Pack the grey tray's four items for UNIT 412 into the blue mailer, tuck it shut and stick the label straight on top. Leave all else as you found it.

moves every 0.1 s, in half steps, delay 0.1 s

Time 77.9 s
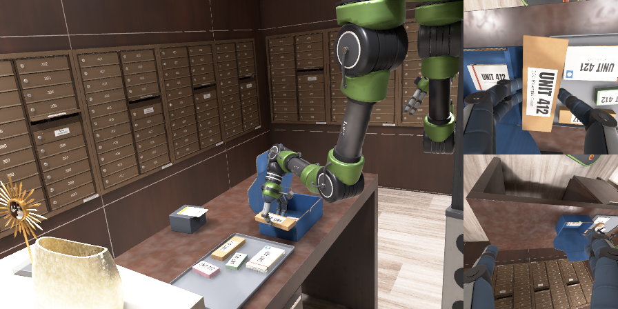C515 R677578651444583510467489406126t500425646i512574647m488574647e672594578 L523653577504599511428510432046t500532645i512468646m488468646e563595502

L544484577492604506500
L544488580494606505500
L540492582496606505500
L540496585499604506500
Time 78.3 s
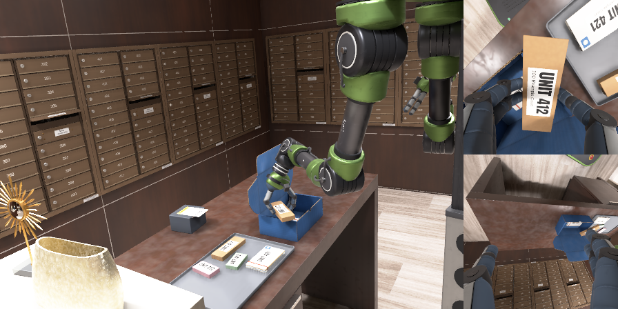C515 R677578650444583510467489406126t500425646i512574647m488574647e672594578 L530650591505600502401505486046t500532645i512468646m488468646e565593507

L539500584502598506500
L532500571502580506500
L523498553504560505500
L513498530502534503500
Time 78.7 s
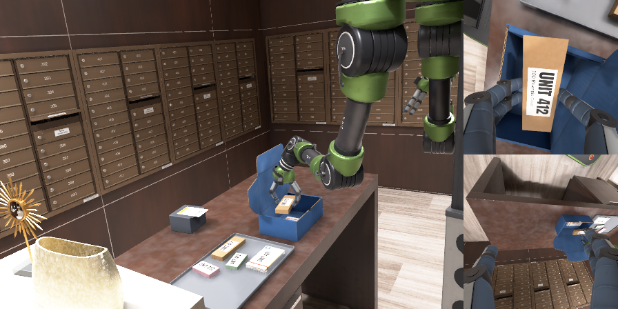C515 R677578651444583510467489406126t500425646i512574647m488574647e672594578 L537650606501600499412501547046t500532645i512468646m488468646e567591513

hold
L501498502503504500500
hold
hold
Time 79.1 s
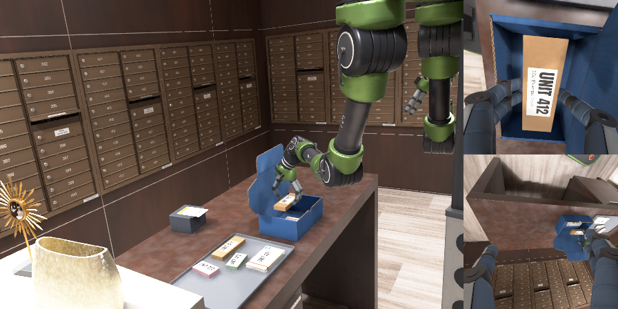C515 R677578650444583510467489406126t500425646i512574647m488574647e672594578 L538650609500600500417500556046t500532645i512468646m488468646e567591514

L500508497
L502522496
L502544496
L500560497500502500500
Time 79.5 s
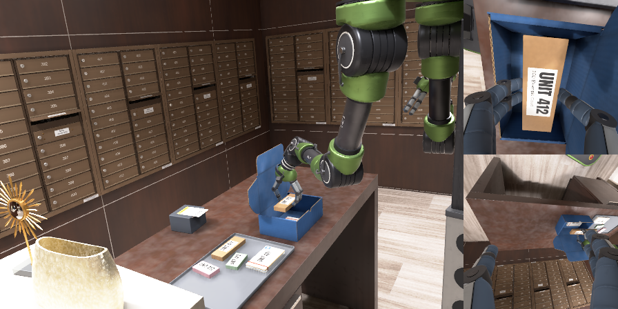C515 R677578650444583510467489406126t500425646i512574647m488574647e672594578 L538652609500600500417500556046t500532645i512468646m488468646e567591514

L500572497
L500574497
L500568497
L499558496
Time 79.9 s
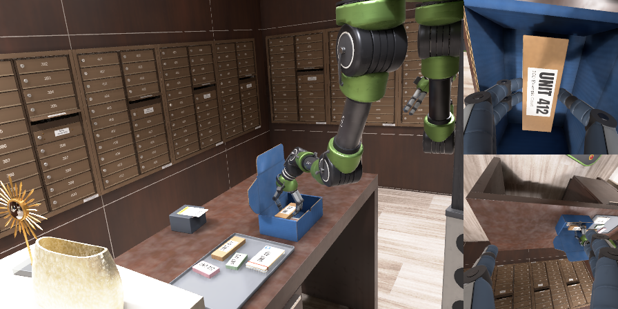C515 R677578651444583510467489406126t500425646i512574647m488574647e672594578 L539663609500600500418500557046t500532645i512468646m488468646e567590516

L499540496
L500526497
L500512497
L500504497
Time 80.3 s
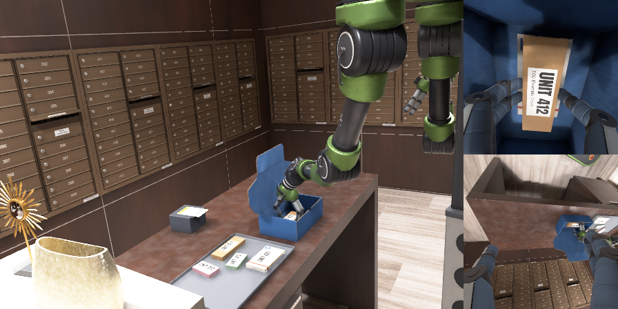C515 R677578651444583510467489406126t500425646i512574647m488574647e672594578 L539672609500600500418500557046t500532645i512468646m488468646e566588518

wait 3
L500502497t500491498i500508498m500508498
Lt500497500i500503500m500503500
L500502497t500501500i500499500m500499500
Lt500502500i500498500m500498500
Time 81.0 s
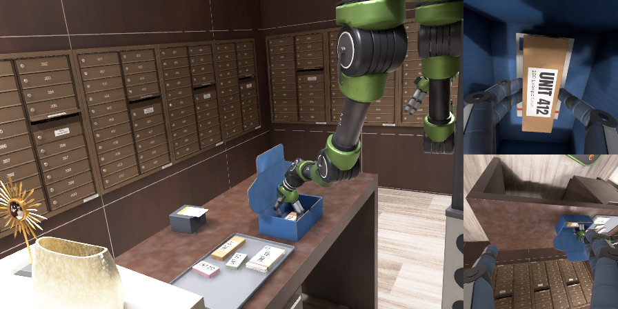C515 R677578650444583510467489406126t500425646i512574647m488574647e672594578 L539673609500600500418500557047t500532645i512468646m488468646e566588518

L500498497t500503500i500497500m500497500
L500486497t500504500i500496500m500496500
L500458497
L499428496500498500500
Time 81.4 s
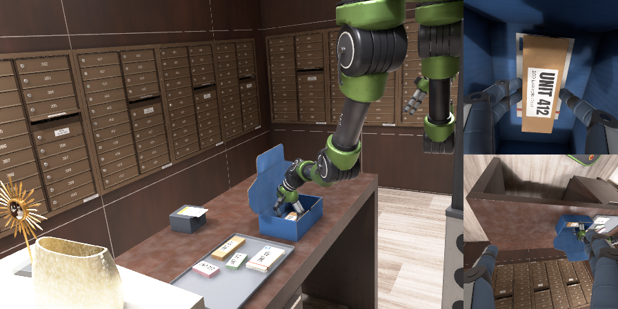C515 R676578651444583510467489406126t500425646i512574647m488574647e672594578 L539673609500600500418500557053t500536645i512465646m488465646e566588518

L496408485500496500500
L491402472500490500500t500501500
L481420442500478503500
L470440415501466504500
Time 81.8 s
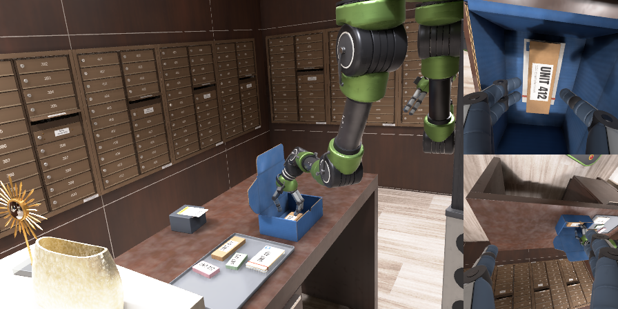C515 R677578650444583510467489406126t500425646i512574647m488574647e672594578 L538659608500600500416500555057t500538645i512463646m488463646e567591513

L455462391501456504500
L440474382502450503500
L424484384502448503500
L415492389501446502500
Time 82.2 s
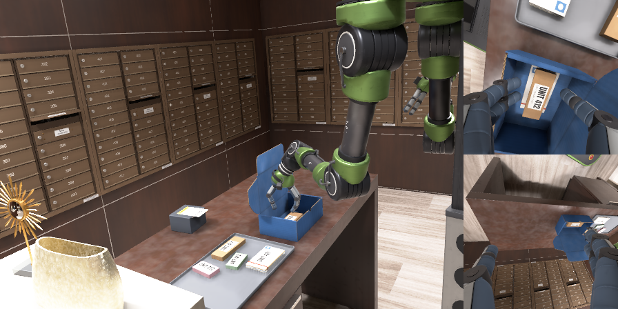C515 R677578650444583510467489406126t500425646i512574647m488574647e672594578 L531651592498600501406497535058t500538645i512463646m488463646e568596500

L405498396498446501500
L399502404498446501500
L392506411498446501500
L390512415500448500500
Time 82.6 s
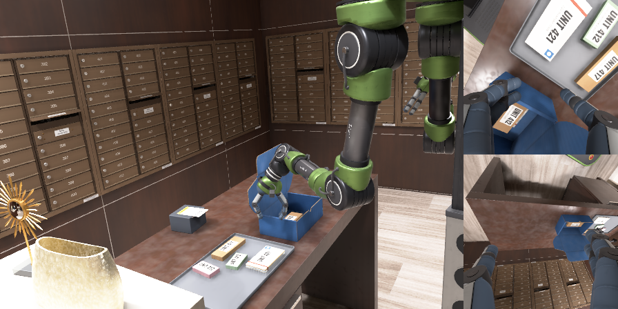C515 R677578650444583510467489406126t500425646i512574647m488574647e672594578 L516650574497600501400497503058t500538645i512463646m488463646e566598492

L385516419500448500500
L385520425500448500500
L380522428499448498500
L381524433499450498500
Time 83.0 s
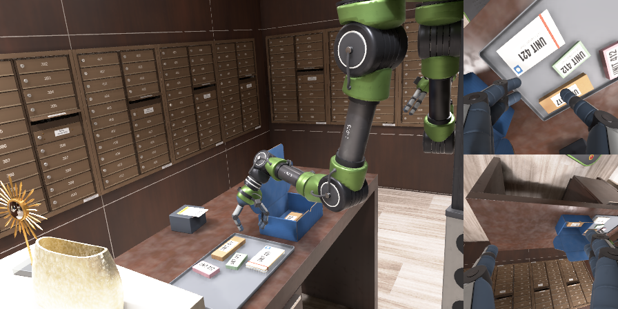C515 R677578650444583510467489406126t500425646i512574647m488574647e672594578 L496653561497600500404497472058t500538645i512463646m488463646e561598492

L377528435499452498500
L379528437499452498500
L379528437502454499500
L385526439502456499500
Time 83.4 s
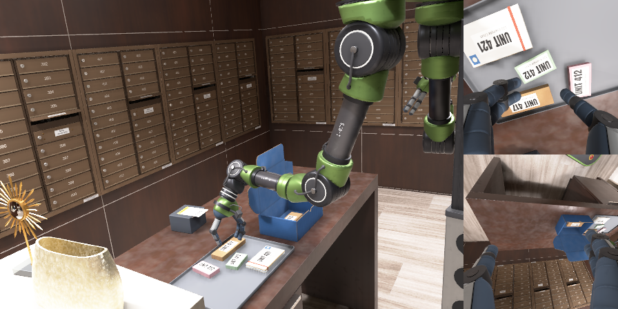C515 R676578651444583510467489406126t500425646i512574647m488574647e672594578 L473658549499600499418499443058t500538645i512463646m488463646e546593498

L406522449502464499500
L431516459500472500500
L461508475
hold
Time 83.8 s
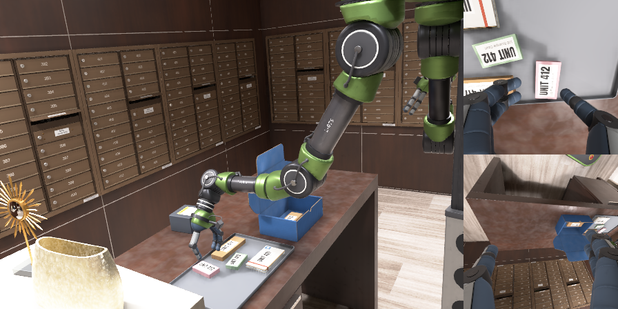C515 R676578650444583510467489406126t500425646i512574647m488574647e672594578 L458662541501600500431500428058t500538645i512463646m488463646e537588501

hold
hold
hold
L502512499
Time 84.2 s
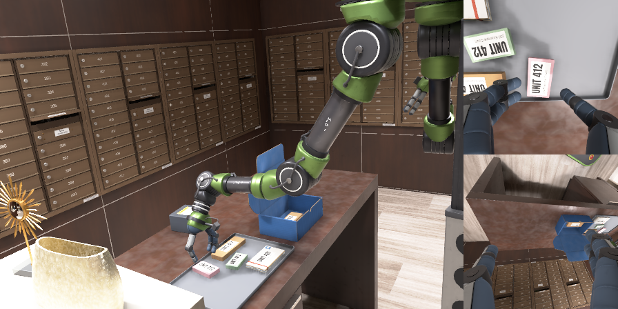C515 R677578650444583510467489406126t500425646i512574647m488574647e672594578 L456662540500600500433500426058t500538645i512463646m488463646e535587502

L500526500
L500540500
L500548500
L502546499
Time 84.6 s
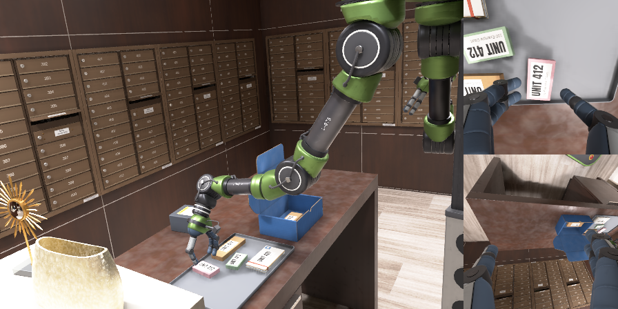C515 R676578650444583510467489406126t500425646i512574647m488574647e672594578 L456666540500600499433500426058t500538645i512463646m488463646e534586502

L502542499
L500534497
L500524497
L500514497
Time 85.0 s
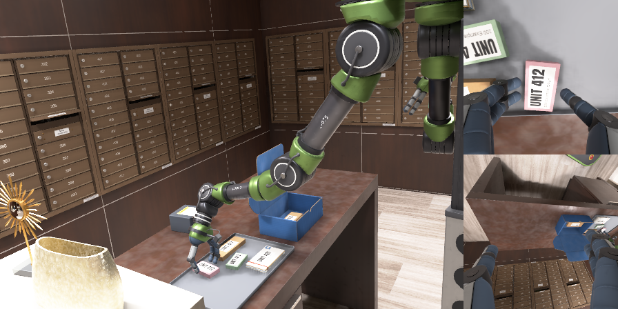C515 R676578650444583510467489406126t500425646i512574647m488574647e672594578 L456673540500600499433500426058t500538645i512463646m488463646e531584505

hold
hold
hold
L500500497t500496500i500504500m500504500
L500502497i500502500m500502500
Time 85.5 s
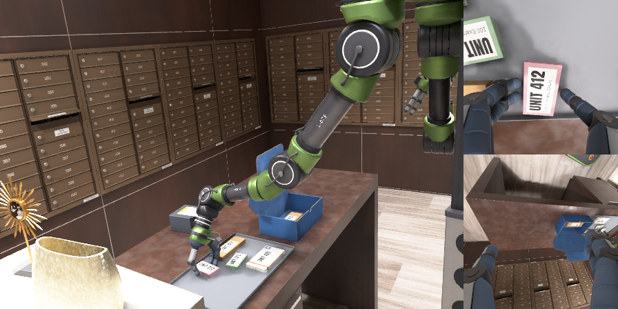C515 R676578650444583510467489406126t500425646i512574647m488574647e672594578 L456675540500600499433500426058t500538645i512463646m488463646e530583505

Lt500496500i500503500m500503500
Li500503500m500503500
Lt500495500i500505500m500505500
Li500505500m500505500
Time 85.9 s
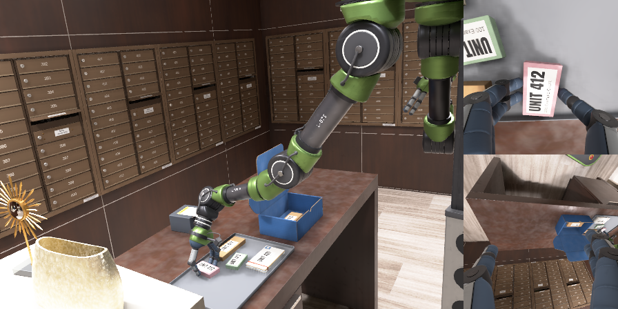C515 R676578650444583510467489406126t500425646i512574647m488574647e672594578 L456676540500600499433500426050t500534645i512466647m488467646e530583506

L500490497t500499500i500505500m500505500
L502476499t500497499i500503499m500503499
L506458501t500491498i500506499m500506499
L515446506500506500500t500485496i500509498m500508498
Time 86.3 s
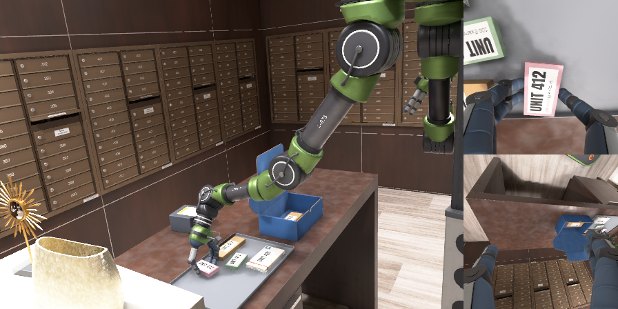C515 R676578650444583510467489406126t500425646i512574647m488574647e672594578 L456674540500600499433500426047t500533645i512469647m488469646e531584505

L537446522500516500500t500486497m500509498
L563454540502528499500i500510498m500510498
L588462556502540499500
L604468564499546498500
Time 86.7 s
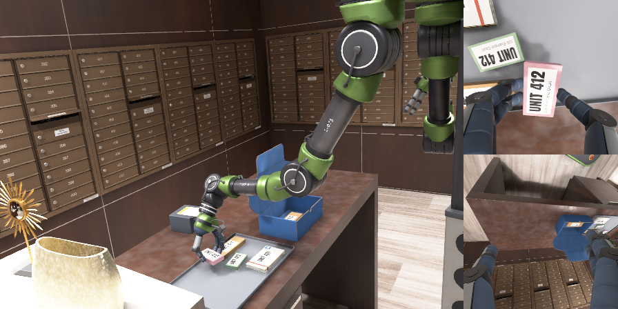C515 R676578650445583510467489406126t500425646i512574647m488574647e672594578 L463665545500600500425500433044t500531645i512469646m488469646e538589502

L612470568499550498500
L615470568500552500500
L615470568502552499500
L615470565502552499500
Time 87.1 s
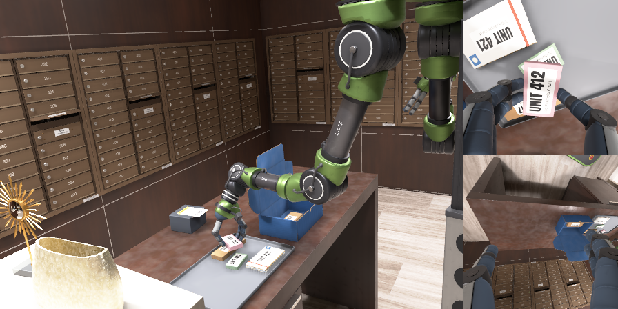C515 R677578651444583510467489406126t500425646i512574647m488574647e672594578 L484659558500600499408499462044t500531645i512469646m488469646e554595497

L615470565502552499500
L615470565502552499500
L617472567502552499500
L615474568502552499500
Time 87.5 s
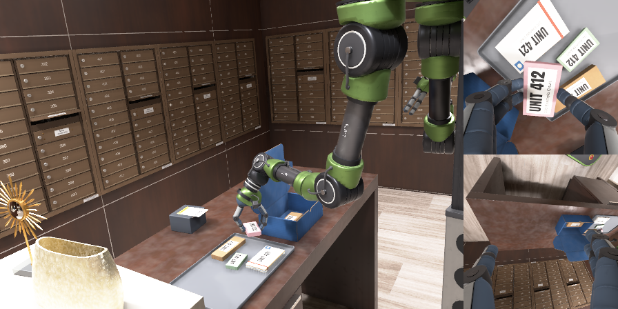C515 R677578650444583510467489406126t500425646i512574647m488574647e672594578 L504654570500600499400500492044t500531645i512469646m488469646e562597495

L611478573502552499500
L608482579502552499500
L601486586502552499500
L593490595500554500500
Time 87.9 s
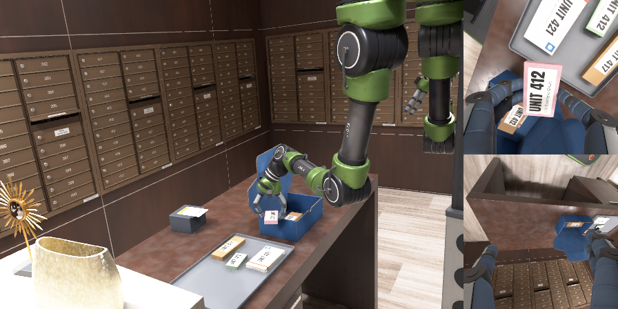C515 R677578650444583510467489406126t500425646i512574647m488574647e672594578 L521652582500600500402500519044t500531645i512469646m488469646e565597496

L577492605501552502500
L563494605502550499500
L545494592502540499500
L528494569500530497500
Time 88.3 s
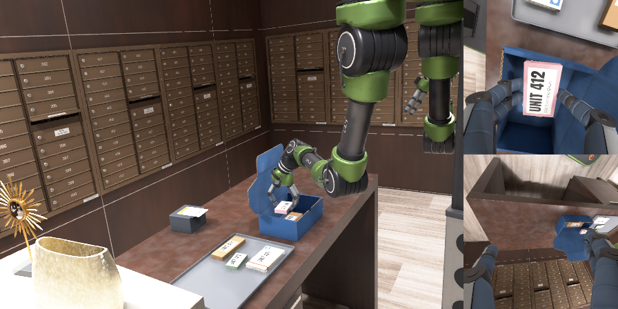C515 R677578651444583510467489406126t500425646i512574647m488574647e672594578 L535650602499600499413500550044t500531645i512469646m488469646e567593508

L515496539502518499500
hold
hold
hold
